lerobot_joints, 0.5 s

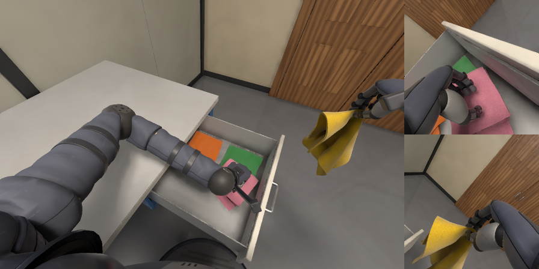R joints 100 81 -83 133 56 -68 60, 500 -300 1003, 34 0 -94, 94 -1 34, 0, tips 16 45 122, 21 60 126, 4 60 125, -13 53 121, -28 55 109. L joints 73 15 -112 114 22 -67 88, 401 -66 682, 3 -2 -100, -85 53 -4, 29, tips 15 -24 124, 21 -69 125, 4 -68 125, -13 -68 121, -28 -70 109. Torso joints 572. Base. Head 12 50. Camera 125 16 1279, 63 13 -76, 21 -98 0
{"right_j1.pos": 99.9, "right_j2.pos": 80.5, "right_j3.pos": -82.8, "right_j4.pos": 133.2, "right_j5.pos": 55.6, "right_j6.pos": -68.4, "right_j7.pos": 59.5, "right_grip.pos": 0, "right_thumb_x.pos": 16.2, "right_thumb_y.pos": 44.7, "right_thumb_z.pos": 121.9, "right_index_x.pos": 20.9, "right_index_y.pos": 59.8, "right_index_z.pos": 126.2, "right_middle_x.pos": 4.0, "right_middle_y.pos": 59.9, "right_middle_z.pos": 125.0, "right_ring_x.pos": -12.7, "right_ring_y.pos": 52.6, "right_ring_z.pos": 121.1, "right_little_x.pos": -28.1, "right_little_y.pos": 54.7, "right_little_z.pos": 109.2, "left_j1.pos": 72.7, "left_j2.pos": 15.4, "left_j3.pos": -112.2, "left_j4.pos": 113.8, "left_j5.pos": 21.7, "left_j6.pos": -67.0, "left_j7.pos": 88.0, "left_grip.pos": 30, "left_thumb_x.pos": 15.2, "left_thumb_y.pos": -24.1, "left_thumb_z.pos": 124.0, "left_index_x.pos": 21.2, "left_index_y.pos": -68.6, "left_index_z.pos": 125.2, "left_middle_x.pos": 4.1, "left_middle_y.pos": -67.9, "left_middle_z.pos": 125.3, "left_ring_x.pos": -12.8, "left_ring_y.pos": -68.1, "left_ring_z.pos": 121.3, "left_little_x.pos": -27.5, "left_little_y.pos": -70.2, "left_little_z.pos": 109.3, "t1.pos": 571.6, "forward.pos": 0.0, "left.pos": 0.0, "turn_left.pos": 0.0, "pan.pos": 12.0, "tilt.pos": 49.9}

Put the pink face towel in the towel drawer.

{"right_j1.pos": 99.9, "right_j2.pos": 80.5, "right_j3.pos": -82.9, "right_j4.pos": 133.2, "right_j5.pos": 55.6, "right_j6.pos": -68.4, "right_j7.pos": 59.6, "right_grip.pos": 0, "right_thumb_x.pos": 18.8, "right_thumb_y.pos": 68.8, "right_thumb_z.pos": 109.1, "right_index_x.pos": 20.1, "right_index_y.pos": 40.5, "right_index_z.pos": 118.6, "right_middle_x.pos": 4.8, "right_middle_y.pos": 51.4, "right_middle_z.pos": 121.3, "right_ring_x.pos": -12.7, "right_ring_y.pos": 52.7, "right_ring_z.pos": 121.1, "right_little_x.pos": -28.0, "right_little_y.pos": 54.7, "right_little_z.pos": 109.2, "left_j1.pos": 69.1, "left_j2.pos": 14.8, "left_j3.pos": -114.6, "left_j4.pos": 111.0, "left_j5.pos": 17.1, "left_j6.pos": -65.5, "left_j7.pos": 89.7, "left_grip.pos": 15, "left_thumb_x.pos": 15.7, "left_thumb_y.pos": -32.2, "left_thumb_z.pos": 122.7, "left_index_x.pos": 21.2, "left_index_y.pos": -63.9, "left_index_z.pos": 124.3, "left_middle_x.pos": 4.1, "left_middle_y.pos": -65.8, "left_middle_z.pos": 124.5, "left_ring_x.pos": -12.8, "left_ring_y.pos": -68.0, "left_ring_z.pos": 121.3, "left_little_x.pos": -27.5, "left_little_y.pos": -70.0, "left_little_z.pos": 109.3, "t1.pos": 571.7, "forward.pos": 0.2, "left.pos": 0.0, "turn_left.pos": 0.0, "pan.pos": 12.0, "tilt.pos": 49.9}
